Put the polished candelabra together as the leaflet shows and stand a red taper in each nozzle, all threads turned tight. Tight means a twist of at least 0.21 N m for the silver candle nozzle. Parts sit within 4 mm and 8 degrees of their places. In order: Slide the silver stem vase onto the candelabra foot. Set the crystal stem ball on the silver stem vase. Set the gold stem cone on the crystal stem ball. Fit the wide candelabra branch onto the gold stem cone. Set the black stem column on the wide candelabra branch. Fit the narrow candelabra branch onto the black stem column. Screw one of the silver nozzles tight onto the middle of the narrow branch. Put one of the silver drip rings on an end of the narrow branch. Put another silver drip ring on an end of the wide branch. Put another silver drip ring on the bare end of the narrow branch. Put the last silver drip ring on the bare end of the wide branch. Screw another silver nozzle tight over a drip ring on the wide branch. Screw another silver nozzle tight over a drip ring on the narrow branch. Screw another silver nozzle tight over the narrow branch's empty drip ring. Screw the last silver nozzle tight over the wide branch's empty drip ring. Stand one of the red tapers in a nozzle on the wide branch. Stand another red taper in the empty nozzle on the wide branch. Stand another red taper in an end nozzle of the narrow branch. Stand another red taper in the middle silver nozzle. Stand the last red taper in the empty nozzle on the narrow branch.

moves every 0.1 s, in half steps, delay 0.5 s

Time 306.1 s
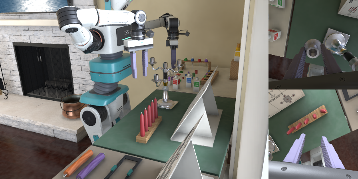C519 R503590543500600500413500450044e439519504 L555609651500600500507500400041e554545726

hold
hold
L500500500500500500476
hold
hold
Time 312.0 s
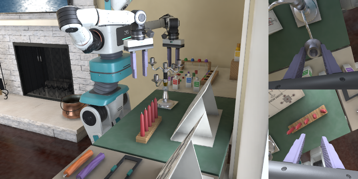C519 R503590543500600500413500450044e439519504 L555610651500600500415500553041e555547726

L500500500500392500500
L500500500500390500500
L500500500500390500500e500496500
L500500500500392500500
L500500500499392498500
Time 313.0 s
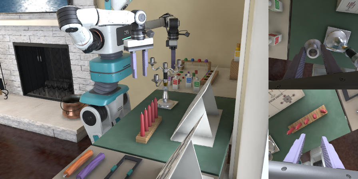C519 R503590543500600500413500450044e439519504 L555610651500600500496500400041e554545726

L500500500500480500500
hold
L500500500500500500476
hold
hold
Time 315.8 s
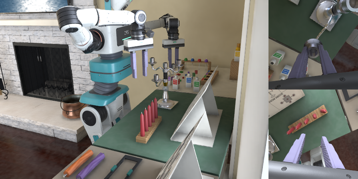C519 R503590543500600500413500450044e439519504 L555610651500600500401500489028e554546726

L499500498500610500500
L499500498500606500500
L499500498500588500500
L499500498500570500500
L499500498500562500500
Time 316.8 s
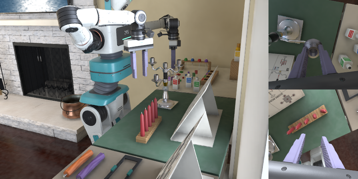C519 R503590543500600500413500450044e439519504 L555610651500600500520500598028e554548726

L500500500500538500500
hold
hold
hold
L500500500502502499514
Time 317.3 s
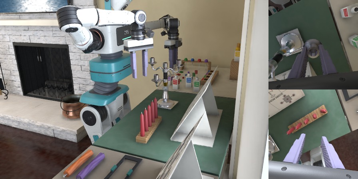C519 R503590543500600500413500450044e439519504 L555610651500600500569500572030e554548726

hold
hold
hold
hold
hold
hold
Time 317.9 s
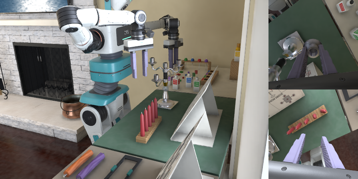C519 R503590543500600500413500450044e439519504 L555610651500600500577500564030e555548726

hold
R503524492500498500496 L498478501
R508550483 L498456501
R510576475501496502500 L502454508500492500500
R513592472500492500500e514548482 L505460520500480500500
R513596472499492498500e511556481 L507460534501472502500
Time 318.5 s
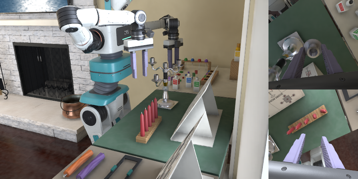C519 R503590543500600500413500450044e439519504 L555610651500600500577499564044e555548726

R514592473499494498500e512558483 L510456544500466500500
R512574479500496500500e513540490 L511456548500462500500
R507552486499496498500e510518498 L513456551501462502500
R504526494499498498500e504508498 L516458552501462502500
R502508499 L519458551500462500500
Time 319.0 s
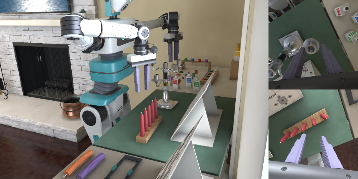C519 R506609537499600500416499446040e442526501 L556599654501600500570500571044e553545727

L523460549500464500500
L526462550502464499500
L529462548502462499500
L533464546500462500500e484492512
L537468546501464502500e483480510
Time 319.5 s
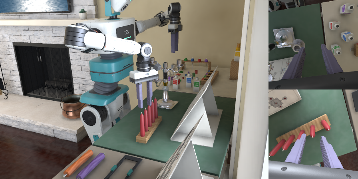C519 R508624533499600500417499444040e445535499 L560587668500600500540500591044e545544737

L543470544502464499500e484472508
L549474539502462499500e490472502
L554480534502462499500e498476496
L560486529502464499500e506480490
L564492523502464499500
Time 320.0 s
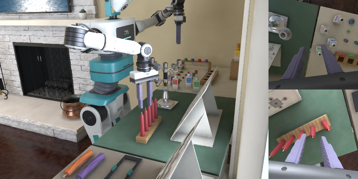C519 R508624533499600500417500444040e445536499 L568576681500600499505501600044e540543742

L566498518502462499500
L567502510501462497500
L567506506501464497500
L564506505501466497500
L550502507499472498500
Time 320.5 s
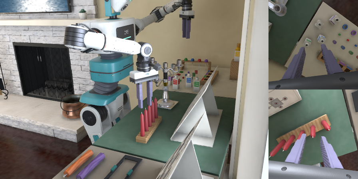C519 R508624533499600500417500444040e445535499 L583571691499600500470500595044e538536742

L533498509499480498500
L516498506
hold
L502500499
hold
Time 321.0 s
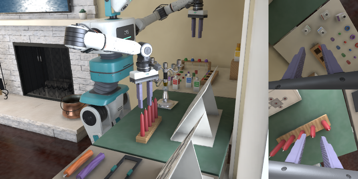C519 R508624533499600500417500444040e445535499 L601571694499600500439499579044e544532735

R500504500
R503522496
R505544496e509528496
R504554498e511534495
R502556499
R500550500
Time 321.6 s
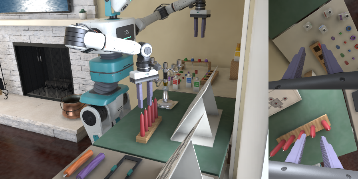C519 R508624533499600500417500444040e445535499 L604571695500600500434500575044e546531733

R500544500
R500524500
R500508500
hold
R500500500500500500473
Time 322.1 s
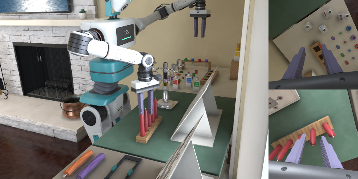C519 R509637533499600500417499444040e448541498 L604571695500600500434500575044e546531733

hold
hold
hold
hold
hold
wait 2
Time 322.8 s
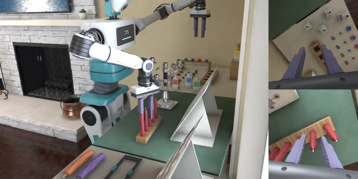C519 R509641533499600500417499444040e450544498 L604571695500600500434500575044e546531733

R500476500500500500495
R500448500
R500424500
R499408503e479466503
R499398507e483458506
R501396515
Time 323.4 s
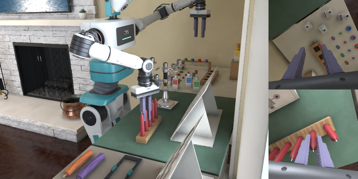C519 R509641533499600500417499444017e450544498 L604571695500600500434500575044e546531733

R500400529
R503408543
R507420563 L500500500
R514432577
R519444586e557446531
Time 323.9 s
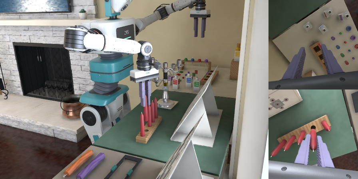C519 R509619533500600500417500444017e444536499 L604571695500600500434500575044e546531733

R523454591502500499500e563446539
R525460595e565452544
R528466597e569456552
R531470598e569460558
R531474598e567466563
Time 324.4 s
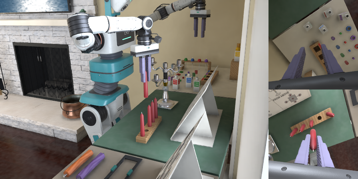C519 R510595548499600500417499444017e451525503 L604571695500600500434500575044e546531733

R532478596e565472567
R531484589e558476566
R524494570
R518504547
R509506524
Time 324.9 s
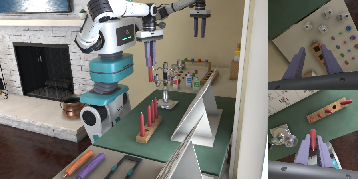C519 R518584574499600500417499444017e470511517 L604571695500600500434500575044e546531733

hold
hold
hold
hold
hold
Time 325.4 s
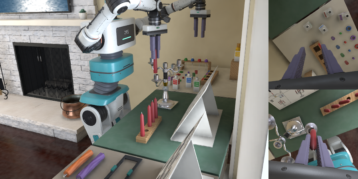C519 R525581595499600500417499444017e484505533 L604571695500600500434500575044e546531733

hold
R499500498
hold
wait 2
R500502500
R501508502
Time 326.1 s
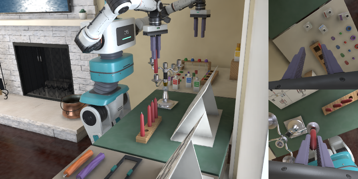C519 R525582596500600500417500444017e485506533 L604571695500600500434500575044e546531733

R501510502
R502510499
R502510499
R500510500
R500510500
R500510500
R500510500
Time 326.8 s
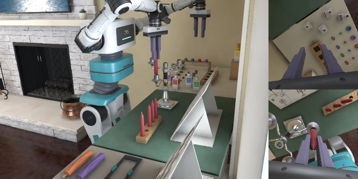C519 R525583596500600500417500444017e485506533 L604571695500600500434500575044e546531733

R500510500
R500510500
R500510500
R500510500
R500510500
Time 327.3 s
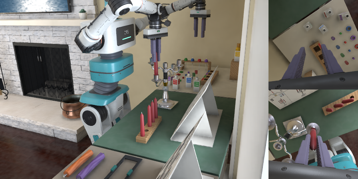C519 R525586596500600500417500444017e486507533 L604571695500600500434500575044e546531733

R500508500
hold
hold
R500502500500500500515
hold
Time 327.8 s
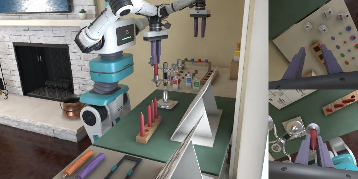C519 R525589596500600500417500444017e487508533 L604571695500600500434500575044e546531733

hold
hold
hold
hold
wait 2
R502476499
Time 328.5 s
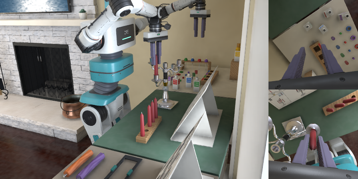C519 R525590596500600500417500444031e487508533 L604571695500600500434500575044e546531733

R502452499
R500438500
R499432498500500500508
R503440483
R506456462
R506478433
R504498410
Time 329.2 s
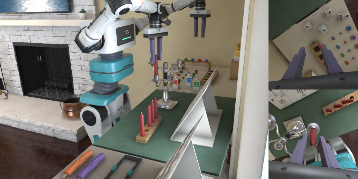C519 R526583596500600500417500444032e486507533 L604571695500600500434500575044e546531733

R497516400
R493528401497500499500
R490536403489508496500e450520455
R487544407482514491500e448512465
R482548411479518488500
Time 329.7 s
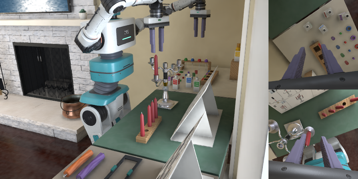C519 R527571585500600501417500444040e479505529 L604571695500600500434500575044e546531733

R479552413476522487500
R474556417473522489500
R471560421473522489500
R469562426473522489500
R465566430472522491500
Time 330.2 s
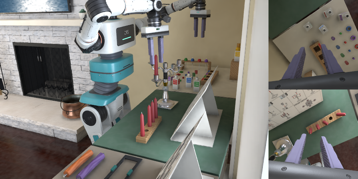C519 R524581558505600492414500450040e466512514 L604571695500600500434500575044e546531733

R463570436472522493500e506516495
R463570440472522493500e518522496
R464570446473522495500e531544490
R465570454474520497500e541564489
R474560468479516497500e538562491
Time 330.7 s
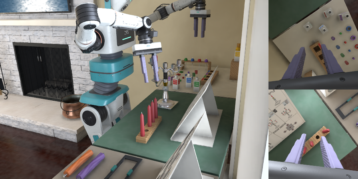C519 R516597536511593466405500469040e456517507 L604571695500600500434500575044e546531733

R485544483488510497500e528544498
R495522494
R499506498498500501500
hold
hold
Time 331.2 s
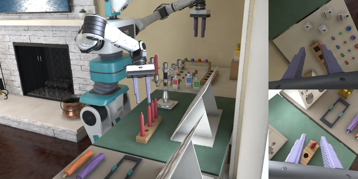C519 R506617521506581442401499489040e462528505 L604571694500600500434500575044e546531733

R497518504
R495538504e513534499
R497546504e512550497
R499546503e509544496
R500546500e505544496
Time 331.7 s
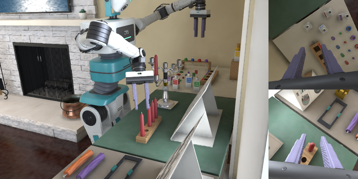C519 R505621519505579439400500492040e466534504 L604571695500600500434500575044e546531733

R500546500e504550498
R500542500
R500534500
R500518500
hold
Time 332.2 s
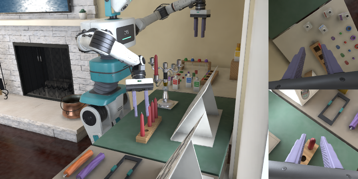C519 R504632520505579439400500492040e469542504 L604571695500600500434500575044e546531733

R500500500
R500500500500502500474
hold
R500500500500500500500
hold
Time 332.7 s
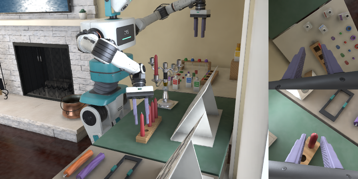C519 R504640520505579439400500492040e470551504 L604571695500600500434500575044e546531733

R500500500500500500495
hold
hold
hold
R500476500
R501452502
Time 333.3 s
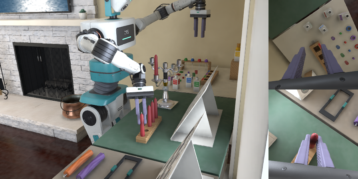C519 R504640520504579439400500493016e470551504 L604571695500600500434500575044e546531733

R504438505500498500500
R513434509500494500500e495462503
R530428521500482500500e504452509
R546422536500470500500
R553420546500464500500
R553422550500464500500
R553424557500464500500
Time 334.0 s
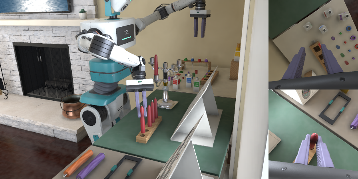C519 R505630521505579439400500491016e467546503 L604571695500600500434500575044e546531733

R554426559500462500500e514450524
R553428561500462500500
R553430566500464500500
R551434571500464500500
R550436574499462498500
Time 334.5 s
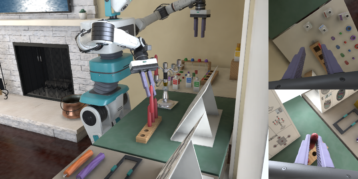C519 R518608532523579443407500462016e470533506 L604571695500600500434500575044e546531733

R549438576501462497500e515468526
R546442580502462499500e515468528
R544446583502462499500e518474529
R543450586502462499500
R540452589500464500500
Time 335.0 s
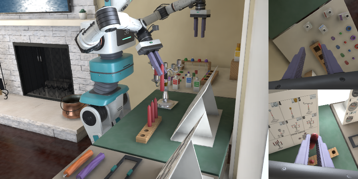C519 R532589551541579455427499432016e475521513 L604571695500600500434500575044e546531733

R537456593500464500500
R534462597501462497500
R534468599502462499500
R531474603502462499500e529492544
R528478606502462499500
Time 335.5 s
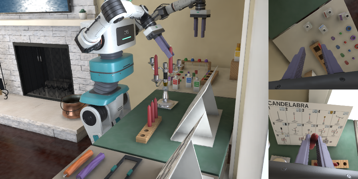C519 R545573574555579473456500410016e480514521 L604571695500600500434500575044e546531733

R522484607501462497500
R517494607502462499500
R515504608502462499500
R512514609502464499500
R506526608502464499500
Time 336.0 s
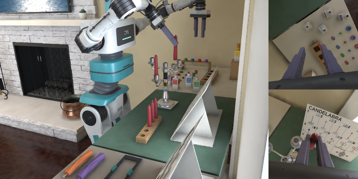C519 R554564602561579494490500400016e489511533 L604571695500600500434500575044e546531733

R502536603501462497500
R498550589502462499500
R496562575500466500500
R496560548500472500500
R496548524502480499500
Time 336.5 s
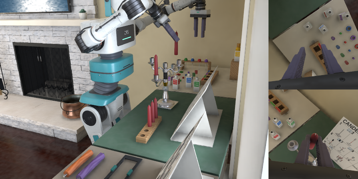C519 R558565632559579516526500403016e499513547 L604571695500600500434500575044e546531733

R497526508502490499500
hold
R499502498
hold
hold
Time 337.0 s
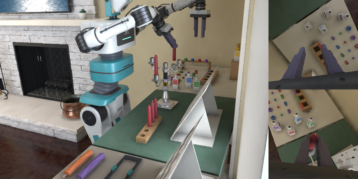C519 R558579652551579533554500416016e508523556 L604571695500600500434500575044e546531733

R499502498
R496506497
R496510497499500503500
R496510497e499498498
R497510499e498494501
R500510500
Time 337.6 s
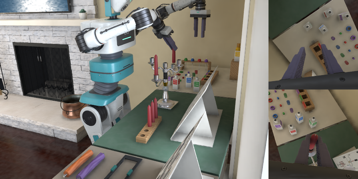C519 R558581653551579535556500417016e508526556 L604571695500600500434500575044e546531733

R500510500
R500510500
R500510500
R498510501
R498510501
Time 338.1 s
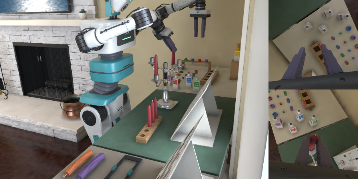C519 R557584652550579535556500417016e508526555 L604571695500600500434500575044e546531733

R500510500
R500510500
R500510500
hold
hold
